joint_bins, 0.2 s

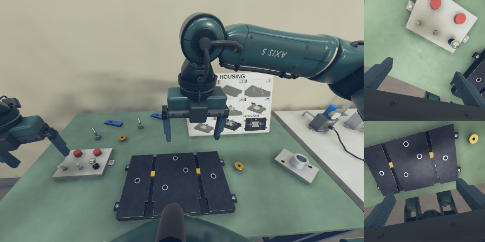R joints 105 25 -81 112 -72 98 -90, 349 -46 260, 0 0 -100, 0 -100 0, 110. L joints 47 77 -32 117 89 -108 50, 365 380 181, 0 0 -100, 26 -97 0, 110. Torso joints 426. Base. Head -3 40. Camera 114 -5 504, 77 -4 -64, -6 -100 0

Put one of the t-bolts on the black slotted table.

126 143 128 139 128 128 132 255 139 116 116 114 118 125 123 162 128 128 128 128 128 128
